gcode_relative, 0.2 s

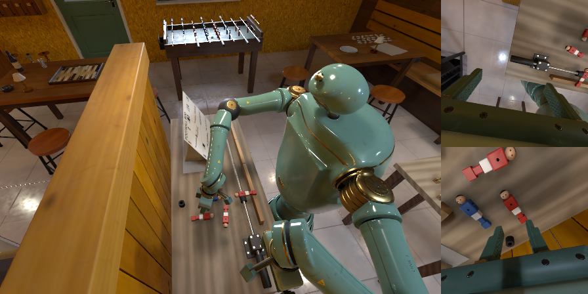R 515 46 111, 22 -2 -98, 37 93 6, 40. L 359 360 333, 0 0 -100, 0 -100 0, 110. Base. Camera 506 452 926, -11 -67 -74, -99 17 -1

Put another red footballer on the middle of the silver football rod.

T1 G91 G1 X18.3 Y4.3 Z-9.8 A-2.9 B-0.9 C12.7 S40.0
